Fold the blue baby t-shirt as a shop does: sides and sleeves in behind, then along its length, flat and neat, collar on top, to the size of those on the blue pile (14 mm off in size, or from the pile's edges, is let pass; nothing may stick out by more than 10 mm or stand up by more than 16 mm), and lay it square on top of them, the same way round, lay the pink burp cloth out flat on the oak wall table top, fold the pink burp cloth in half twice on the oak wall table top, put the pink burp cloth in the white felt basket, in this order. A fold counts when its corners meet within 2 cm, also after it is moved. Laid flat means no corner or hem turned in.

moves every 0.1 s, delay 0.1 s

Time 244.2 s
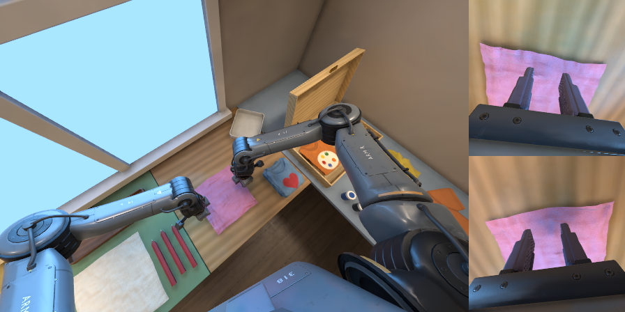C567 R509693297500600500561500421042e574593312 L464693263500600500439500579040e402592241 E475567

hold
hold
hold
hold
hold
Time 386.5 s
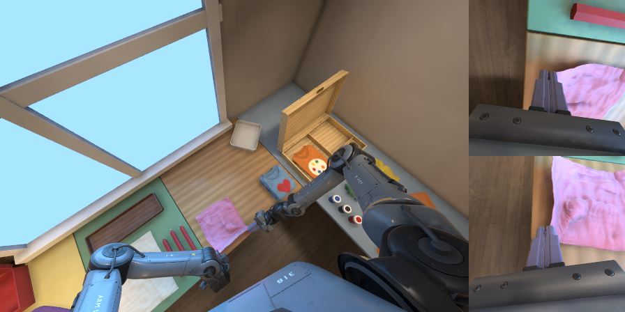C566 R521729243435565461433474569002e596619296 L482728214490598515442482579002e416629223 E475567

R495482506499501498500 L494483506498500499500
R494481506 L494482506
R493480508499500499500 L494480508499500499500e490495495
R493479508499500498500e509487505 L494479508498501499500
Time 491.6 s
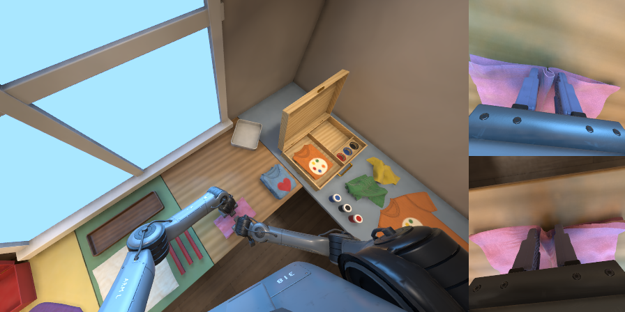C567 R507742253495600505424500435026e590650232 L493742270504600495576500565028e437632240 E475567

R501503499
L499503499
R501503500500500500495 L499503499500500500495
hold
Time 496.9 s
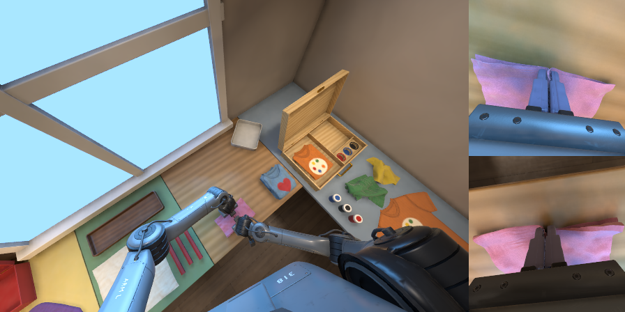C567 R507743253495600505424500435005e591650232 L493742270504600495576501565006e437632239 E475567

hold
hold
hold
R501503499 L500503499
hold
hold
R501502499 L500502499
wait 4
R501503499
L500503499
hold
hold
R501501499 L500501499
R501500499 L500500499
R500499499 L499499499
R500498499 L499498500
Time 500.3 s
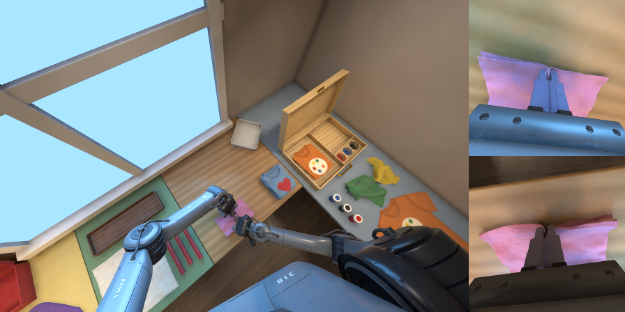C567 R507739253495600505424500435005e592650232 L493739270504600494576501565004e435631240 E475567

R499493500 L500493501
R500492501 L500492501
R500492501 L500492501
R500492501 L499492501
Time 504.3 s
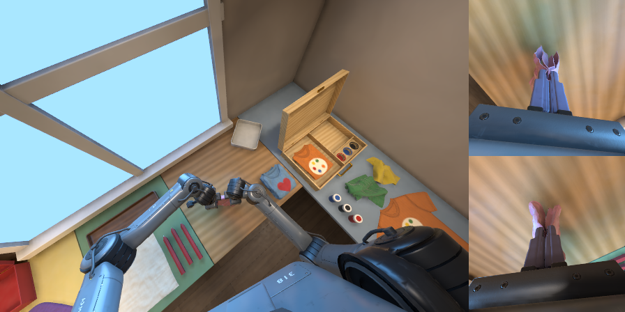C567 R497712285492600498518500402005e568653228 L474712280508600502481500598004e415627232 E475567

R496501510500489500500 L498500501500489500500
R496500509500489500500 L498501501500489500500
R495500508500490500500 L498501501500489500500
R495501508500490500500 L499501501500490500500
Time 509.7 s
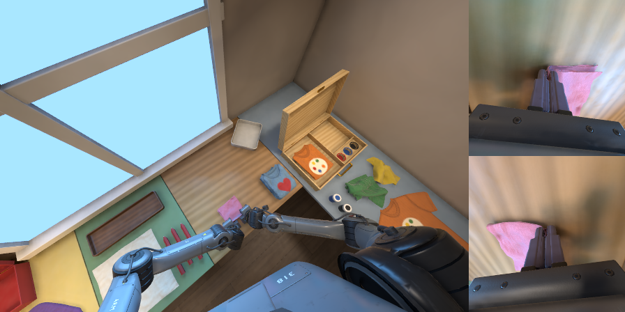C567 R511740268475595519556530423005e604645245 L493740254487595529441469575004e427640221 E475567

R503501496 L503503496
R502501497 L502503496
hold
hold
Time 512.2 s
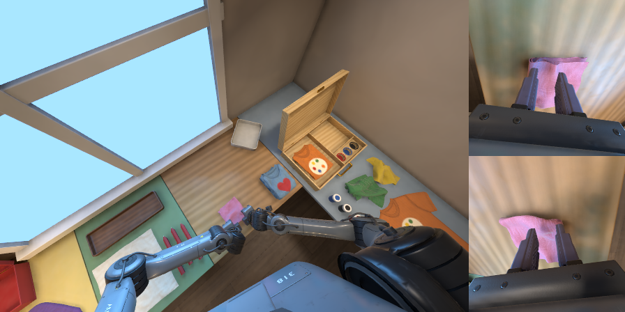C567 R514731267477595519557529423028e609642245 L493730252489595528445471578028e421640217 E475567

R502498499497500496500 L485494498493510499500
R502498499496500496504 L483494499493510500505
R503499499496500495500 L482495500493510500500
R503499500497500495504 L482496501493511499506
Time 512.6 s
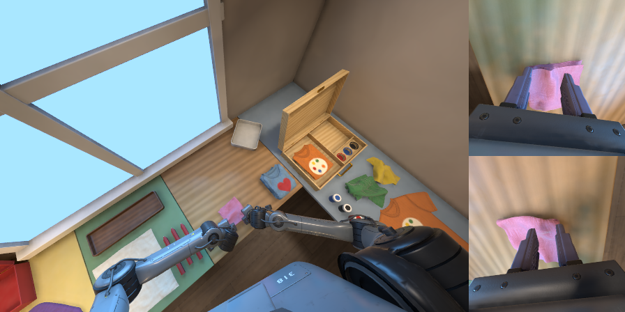C567 R515730266483598513558521422032e607644242 L487727251493598519457480588045e416639212 E475567

R501499500497500496500 L484497505493512499500
R501498499496500496500 L487498508494513500506
R501499499497500496500 L490500510495515500500
R500499499498500497504 L490500513496517500507
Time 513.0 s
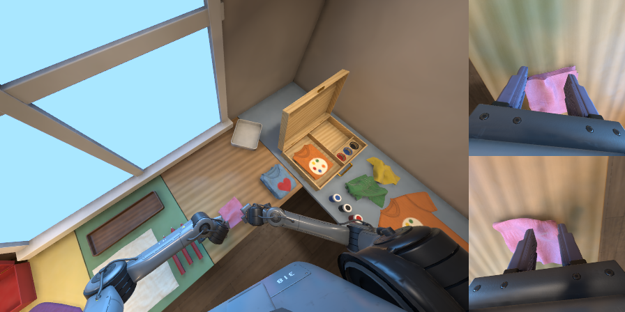C567 R516729266489599508559513421034e603646238 L480726253497599511475489596057e414636216 E475567

R497499499498500497500 L488501515497518501500
R496499499498500497500 L488501515497519500506
R495499498498500498500 L488501515497519500500
R495499498498500498503 L487501516497518500506
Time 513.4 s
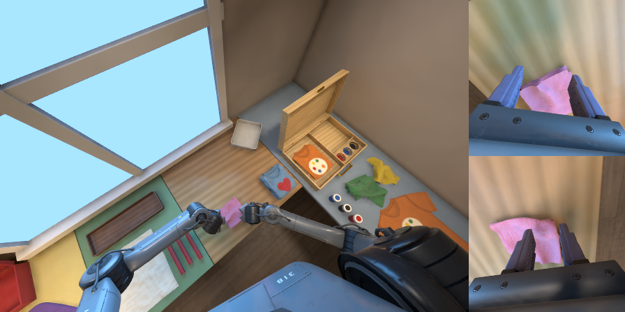C567 R514729265493600505560508420038e599648235 L475727260499600506504494600070e412632222 E475567

R495499498498500497500 L489501515497518500500e499488518
R493499498498500497500 L489502514497518500505
R493499498498500497500 L490502513497518500500
R494500497498500498503 L491502511498516500500
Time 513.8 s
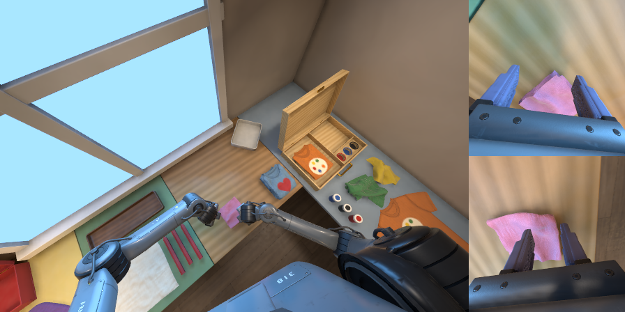C567 R512728265497600503560504420041e595649234 L471727266500600502528498596081e412628228 E475567

R495500497498500498500 L493502511499514500500
R495500497 L496502511500513500505
R495501498 L497502511500513500500
R495501498500500500503 L498503511500512500500
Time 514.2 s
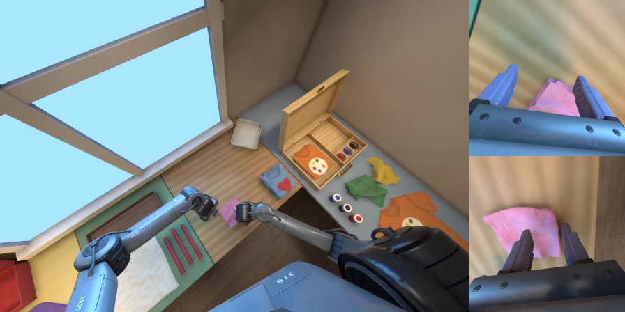C567 R510728263500600500560500420044e590650232 L468728271500600500549500587086e412625232 E475567

R495501497 L499503511500511500500
R495502497 L500503511500511500504
R495503498 L501503510500511500500
R495503497 L502503510500510500500
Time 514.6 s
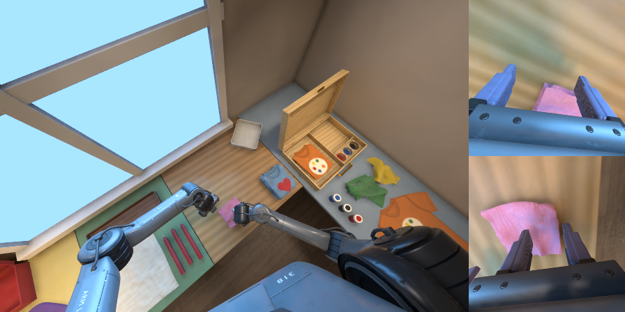C567 R507729262500600500560500420047e589651234 L467730276500600500566500575090e416623237 E475567

R495502497 L502503510500509500500
R496502498500500500503 L502503509500509500504
R496503498 L502503507500509500500
R496503497 L502503506501507500500
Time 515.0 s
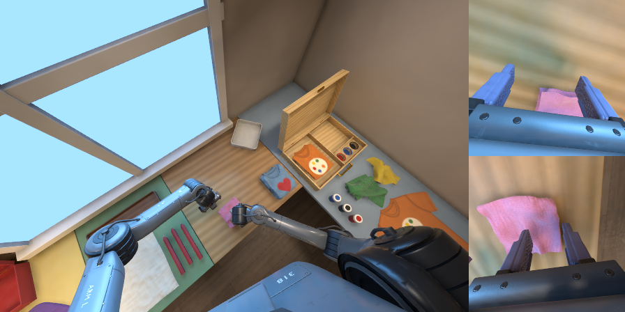C567 R505730261500600500560500420047e587651235 L468731280500600499576500565094e419622241 E475567

L502502504501504500500
hold
hold
hold
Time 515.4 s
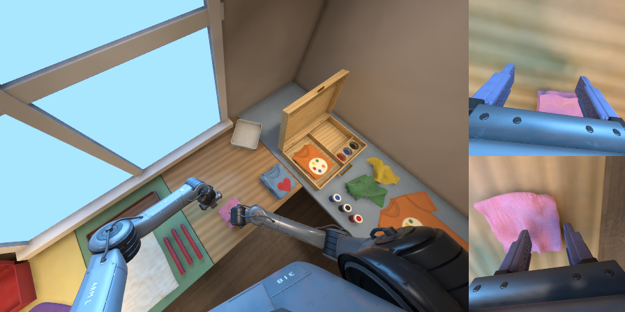C567 R504731260500600500560500420050e587651236 L469732282500600500580500561094e420622241 E475567

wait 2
R502500505500500500496
R504500511500500500490
R505500515
R505500517500500500483
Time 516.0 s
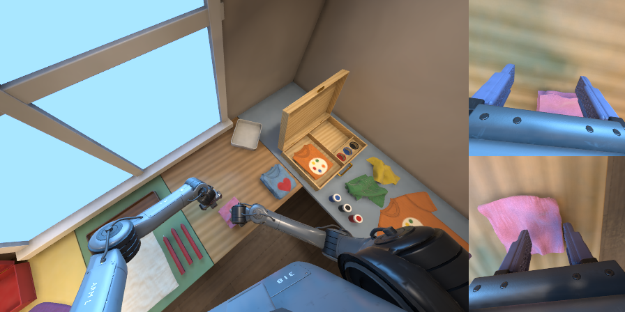C567 R505731264500600500560500420050e587651235 L469732282500600500579500561094e420622241 E475567

R505500518
R506500520500500500483
R506500521
R505500521500500500492
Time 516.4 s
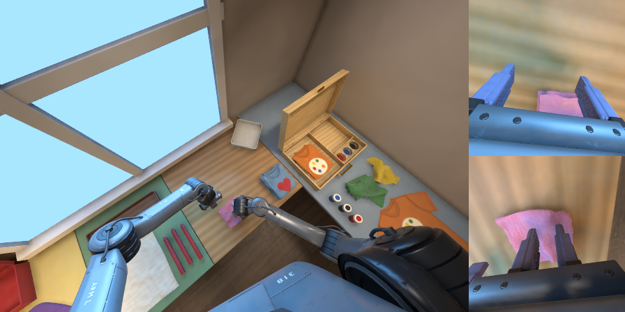C567 R508731272500600500560500420025e585652235 L469732281500600500579500561094e420622241 E475567

R503500521
R501501520500500500493
R501503521
R500506522500500500496
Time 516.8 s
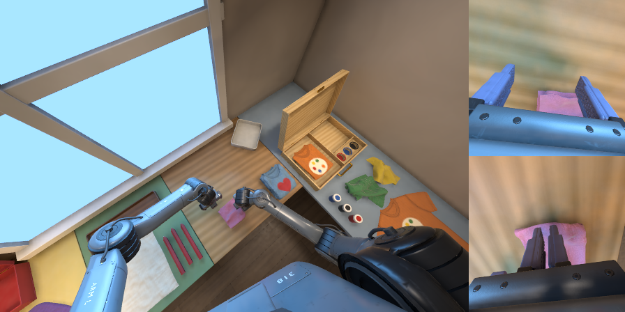C567 R509731280500600499560500420010e582652236 L469732281500600500579500561094e420622241 E475567

R499509520
R498509516501500500495
R499509510
R500509505
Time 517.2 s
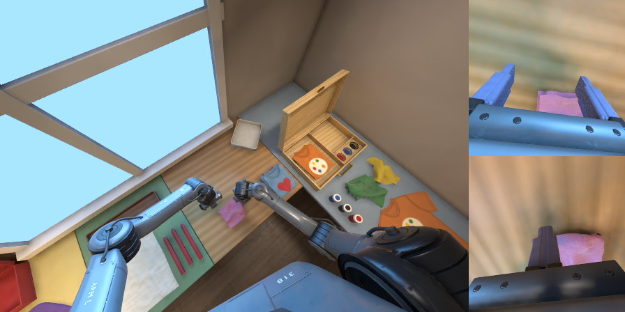C567 R509735289500600500560500420000e578653242 L469732282500600500579500561094e420622241 E475567

R500509501
R499508501
R499507500
R499507500
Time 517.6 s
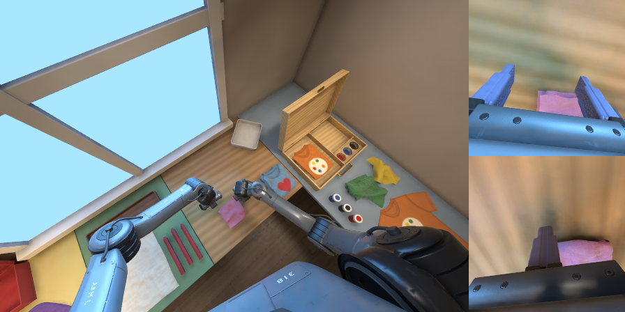C567 R509738290500600500560500420000e578653244 L469732281500600500579500561094e420622241 E475567

R500506500
R499505500
hold
R498501498
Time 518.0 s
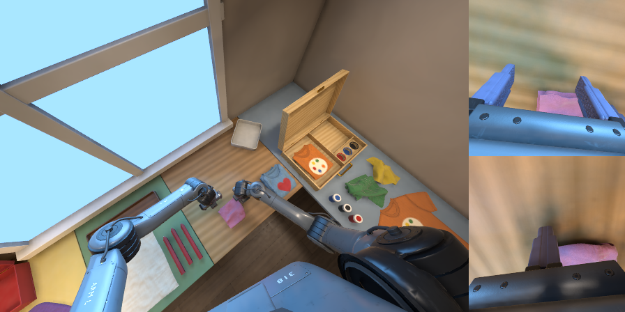C567 R508741290500600500560500420000e577653245 L469732281500600500579500561094e420622241 E475567

R498500497
R498500498
R497500498
R497500498
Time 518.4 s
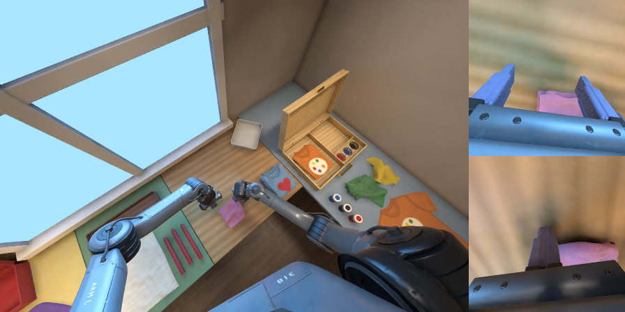C567 R507741289500600500560500420000e577653245 L469732281500600500579500561094e420622241 E475567

R497500497
R497500497
R497500498
R497500498
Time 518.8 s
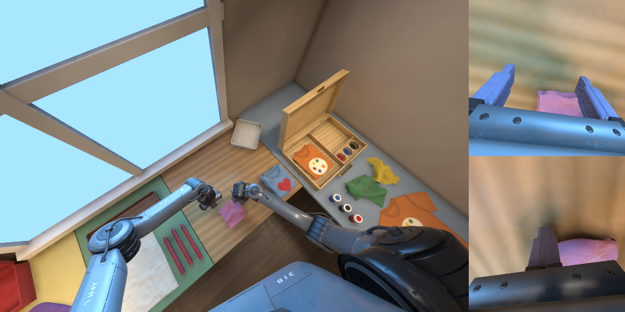C567 R506741288500600500560500420000e576653245 L469732281500600500579500561094e420622241 E475567

R498500498
R498500498
hold
hold
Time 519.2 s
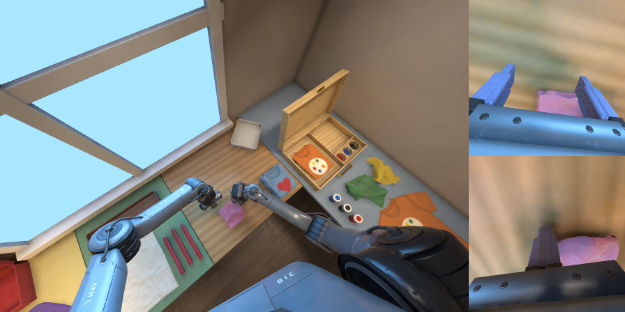C567 R505741287500600500560500420000e576653245 L469732281500600500579500561094e420622241 E475567

hold
R500499500
R499498500
R499498500
R498499500
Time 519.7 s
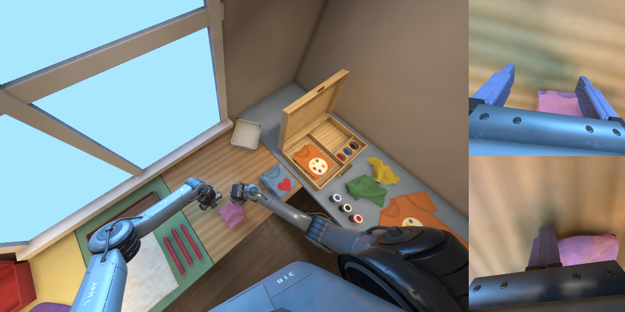C567 R504741287500600500560500420000e576653245 L469732281500600500579500561094e420622241 E475567

R498499499
R498499498
R498500498
R498500498
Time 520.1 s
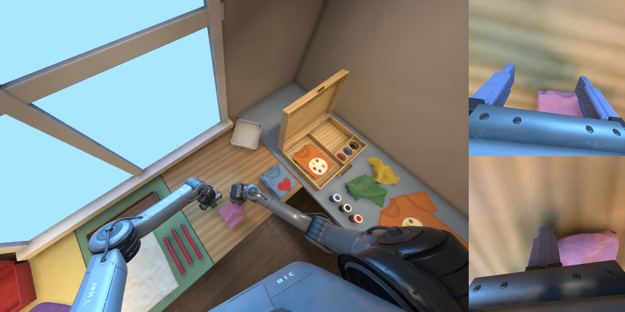C567 R504740287500600500560500420000e576653245 L469732281500600500579500561094e420622241 E475567

R497500499
R498500499
R499500499
hold
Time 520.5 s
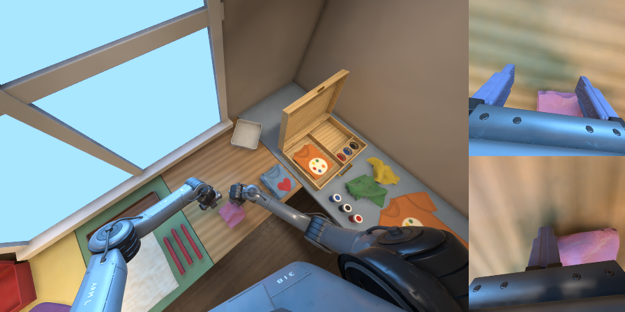C567 R503740286500600500560500420000e575653245 L469732281500600500579500561094e420622241 E475567

hold
hold
R502500502
R505500503
R506499504
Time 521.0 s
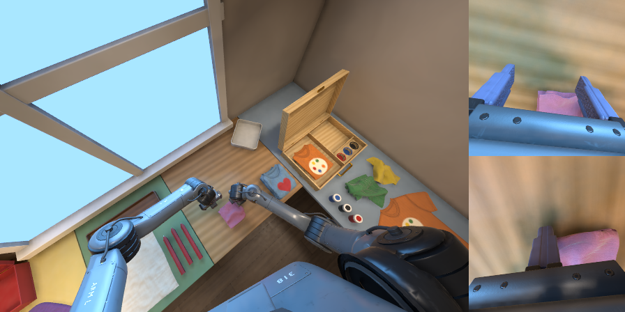C567 R503740287500600500560500420000e575653245 L469732281500600500579500561094e420622241 E475567

R506499504
R505499504
R504499504
R502498503
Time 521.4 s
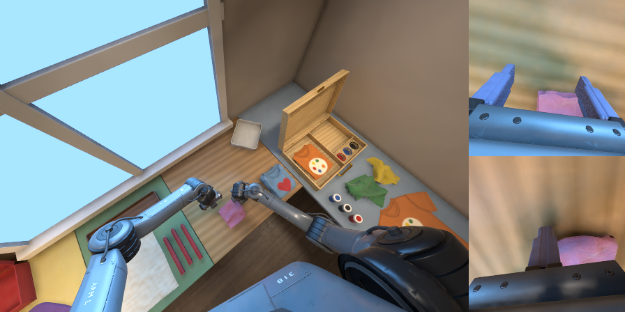C567 R506740288500600500560500420000e577653245 L469732281500600500579500561094e420622241 E475567

R501496501500500500510
R501493499
R501489497500500500517
R500486496
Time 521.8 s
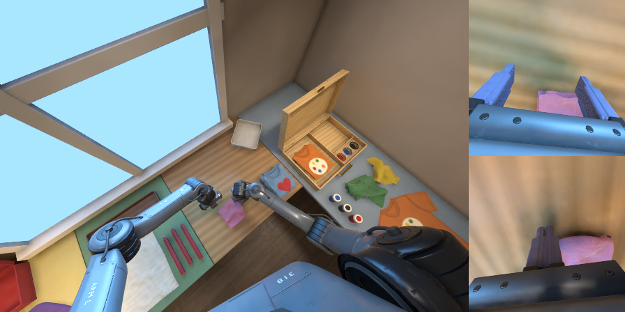C567 R507737288500600500560500420016e578653243 L469732281500600500579500561094e420622241 E475567

R500486494500500500510
R500489492
R499493490500500499510
R497495486
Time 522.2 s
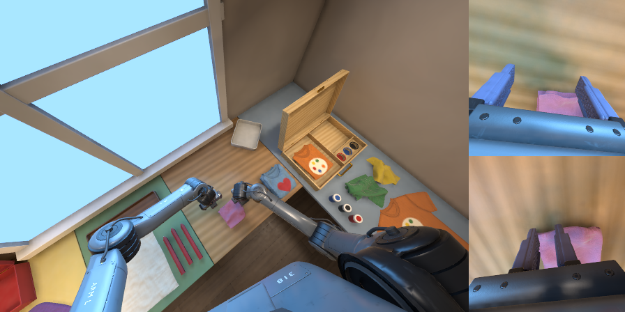C567 R507732285500600500560500420032e578653240 L469732281500600500579500561094e420622241 E475567

R494495482499500500509
R493496479
R493498478500500500509
R494498480
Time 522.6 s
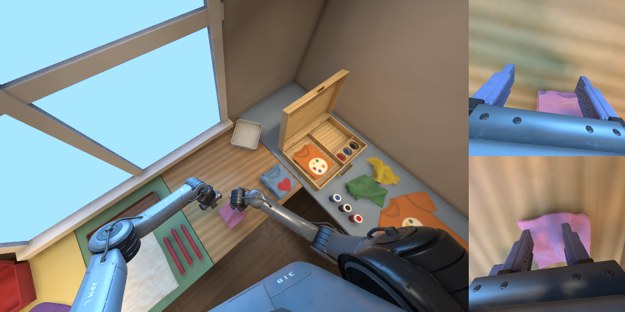C567 R504730276500600500560500420054e580653237 L469732281500600500579500561094e420622241 E475567

R494499482500500500504
R494500484
R495500487
R497501490
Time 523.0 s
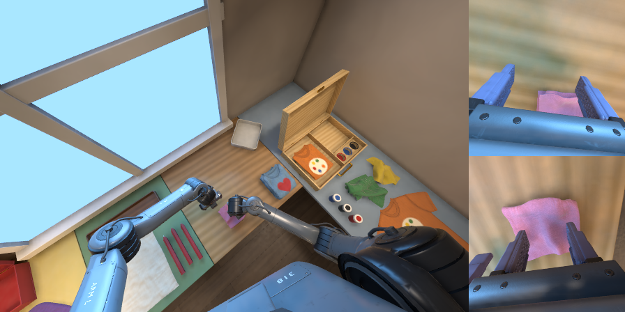C567 R501730269500600500560500420058e581653237 L469732281500600500579500561094e420622241 E475567

R498503491500500500504
R498504492
R497504493
R498503494
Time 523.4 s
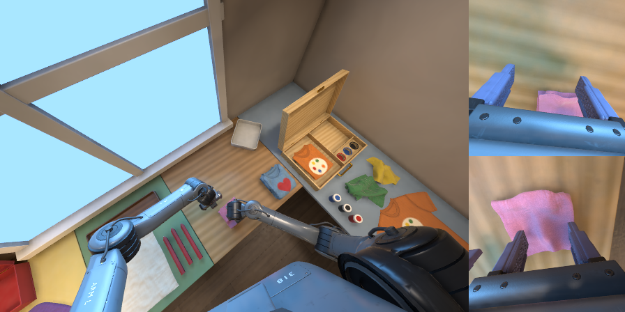C567 R500731265500600500560500420062e582652238 L469732281500600500579500561094e420622241 E475567

R499503495
hold
R500501499500500500503
hold
R500500500
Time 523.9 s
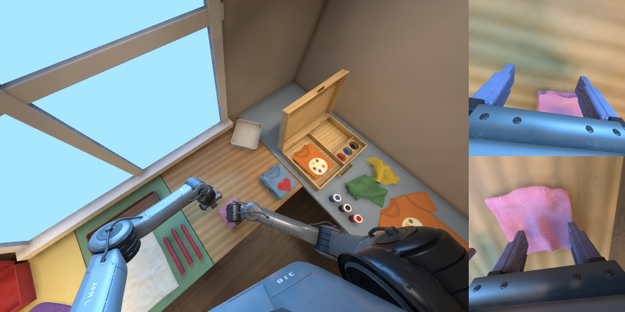C567 R500732264500600500560500420062e582652238 L469732281500600500579500561094e420622241 E475567

hold
hold
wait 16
R500502500
R500505500
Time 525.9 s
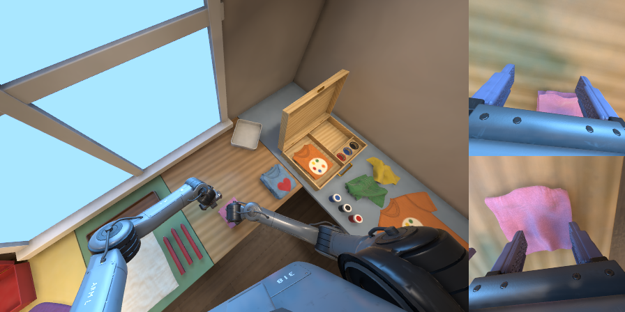C567 R500732264500600500560500420065e582652238 L469732281500600500579500561094e420622241 E475567

R500507500
R499508500
R500510500
R500510501
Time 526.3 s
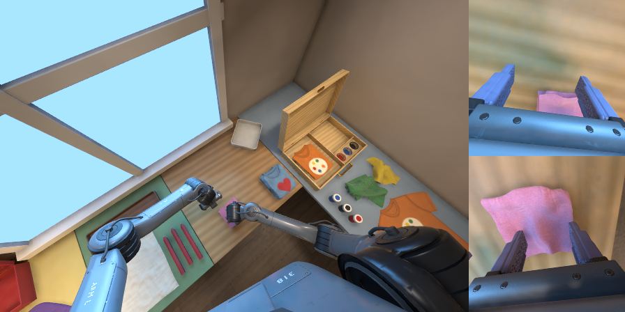C567 R500735264500600500560500420065e581652239 L469732281500600500579500561094e420622241 E475567

R500510500
R500509500
R500507500
R500505500
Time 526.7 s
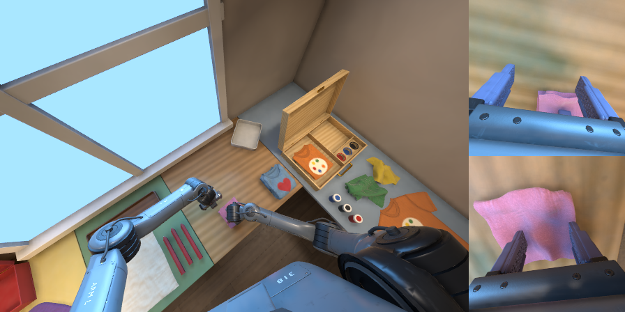C567 R500740264500600500560500420065e580653241 L469732281500600500579500561094e420622241 E475567

R500503500
hold
hold
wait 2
R500502500
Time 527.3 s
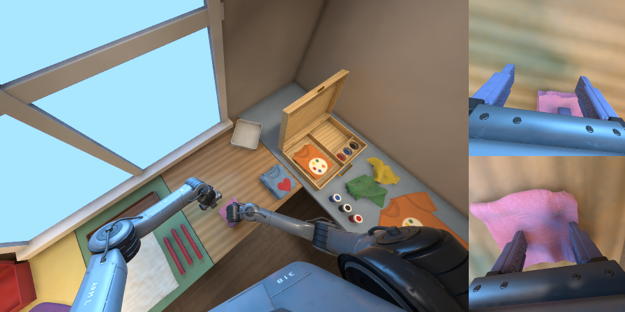C567 R500741264500600500560500420065e580653242 L469732281500600500579500561094e420622241 E475567

R500503500
R500503500500500500497
R499503500500500500496
R499503500500500500509
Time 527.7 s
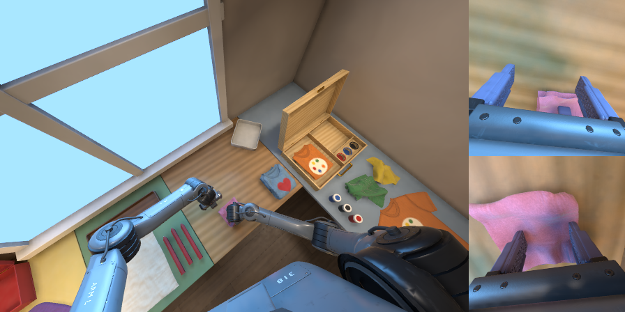C567 R500742264500600500560500420065e580653242 L469732281500600500579500561094e420622241 E475567

R500504500500500500505
hold
hold
R501503499
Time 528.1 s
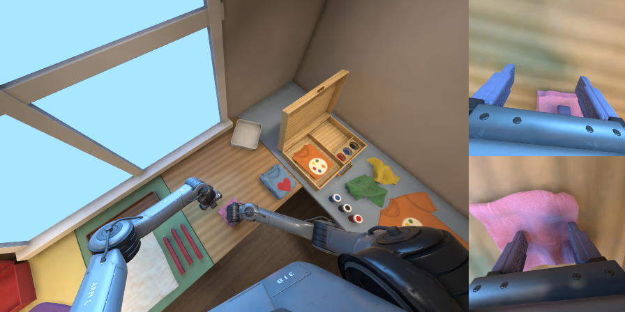C567 R499742264500600500560500420060e579653243 L469732282500600500579500561094e420622241 E475567

R501503498499500500505
hold
R502503498500500499505
hold
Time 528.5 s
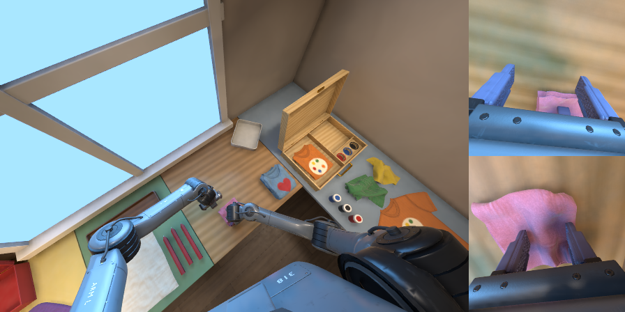C567 R499742264499600500560500420052e579653242 L469732282500600500579500561094e420622241 E475567

R502504498499500500505
hold
R502503498500500499504
hold
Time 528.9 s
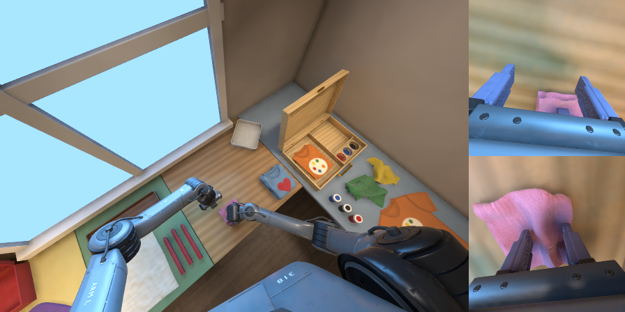C567 R499742264499600500560501420042e580653242 L469732282500600500579500561094e420622241 E475567

R502503499500499499505
hold
R502504499499500500505
hold
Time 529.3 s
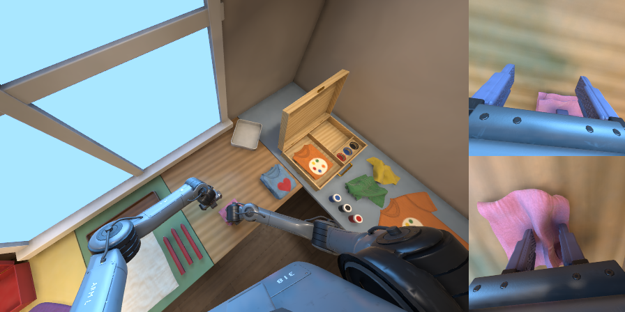C567 R499742264499600500561500420033e579653242 L469732282500600500579500561094e420622241 E475567

R502503498500500499504
R502503499500500499500
R502504499500500500505
hold
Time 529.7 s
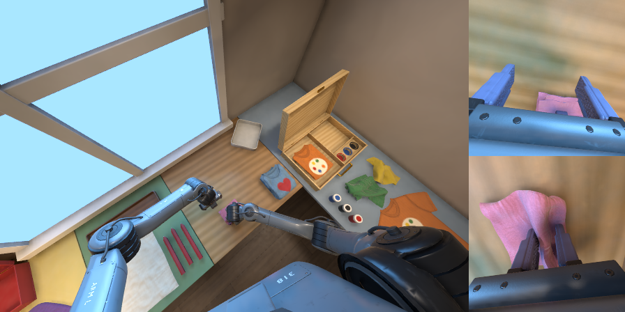C567 R499742264500600500560500420024e579653243 L469732282500600500579500561094e420622241 E475567

R502503499499500499504
hold
R501503499500500500504
hold
